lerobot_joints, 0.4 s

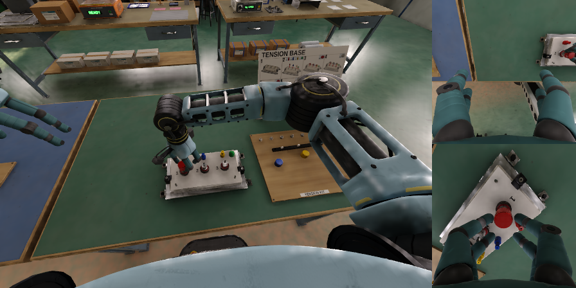R joints 89 6 -98 91 -91 82 -140, 403 61 95, 0 0 -100, 71 70 -1, 32, tips 19 -24 131, 19 24 131, -19 23 131, -19 -24 131. L joints 107 80 -78 113 -75 115 -53, 378 362 310, 0 0 -100, 0 -100 0, 112, tips 19 66 131, 19 -66 131, -19 -66 131, -19 66 131. Torso joints 689. Base. Camera 125 -7 571, 57 -8 -82, -13 -99 0
{"right_j1.pos": 89.2, "right_j2.pos": 6.0, "right_j3.pos": -98.2, "right_j4.pos": 90.7, "right_j5.pos": -90.9, "right_j6.pos": 81.9, "right_j7.pos": -139.7, "right_grip.pos": 29, "right_thumb_x.pos": 18.9, "right_thumb_y.pos": -24.1, "right_thumb_z.pos": 130.7, "right_index_x.pos": 18.6, "right_index_y.pos": 24.4, "right_index_z.pos": 130.9, "right_middle_x.pos": -18.6, "right_middle_y.pos": 23.5, "right_middle_z.pos": 130.8, "right_ring_x.pos": -18.6, "right_ring_y.pos": -23.7, "right_ring_z.pos": 131.0, "left_j1.pos": 106.7, "left_j2.pos": 79.8, "left_j3.pos": -77.6, "left_j4.pos": 112.8, "left_j5.pos": -75.1, "left_j6.pos": 115.1, "left_j7.pos": -53.3, "left_grip.pos": 100, "left_thumb_x.pos": 18.6, "left_thumb_y.pos": 66.1, "left_thumb_z.pos": 131.0, "left_index_x.pos": 18.6, "left_index_y.pos": -66.1, "left_index_z.pos": 131.0, "left_middle_x.pos": -18.6, "left_middle_y.pos": -66.1, "left_middle_z.pos": 131.0, "left_ring_x.pos": -18.6, "left_ring_y.pos": 66.1, "left_ring_z.pos": 131.0, "t1.pos": 688.8, "forward.pos": 0.0, "left.pos": 0.0, "turn_left.pos": 0.0}

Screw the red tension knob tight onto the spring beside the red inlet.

{"right_j1.pos": 89.0, "right_j2.pos": 5.2, "right_j3.pos": -98.0, "right_j4.pos": 89.1, "right_j5.pos": -90.8, "right_j6.pos": 81.7, "right_j7.pos": -159.2, "right_grip.pos": 29, "right_thumb_x.pos": 18.9, "right_thumb_y.pos": -23.3, "right_thumb_z.pos": 131.5, "right_index_x.pos": 18.6, "right_index_y.pos": 24.6, "right_index_z.pos": 130.9, "right_middle_x.pos": -18.6, "right_middle_y.pos": 23.5, "right_middle_z.pos": 130.6, "right_ring_x.pos": -18.6, "right_ring_y.pos": -23.4, "right_ring_z.pos": 131.1, "left_j1.pos": 106.7, "left_j2.pos": 79.8, "left_j3.pos": -77.6, "left_j4.pos": 112.8, "left_j5.pos": -75.1, "left_j6.pos": 115.1, "left_j7.pos": -53.3, "left_grip.pos": 100, "left_thumb_x.pos": 18.6, "left_thumb_y.pos": 66.1, "left_thumb_z.pos": 131.0, "left_index_x.pos": 18.6, "left_index_y.pos": -66.1, "left_index_z.pos": 131.0, "left_middle_x.pos": -18.6, "left_middle_y.pos": -66.1, "left_middle_z.pos": 131.0, "left_ring_x.pos": -18.6, "left_ring_y.pos": 66.2, "left_ring_z.pos": 131.0, "t1.pos": 688.8, "forward.pos": -0.1, "left.pos": -0.2, "turn_left.pos": 0.0}
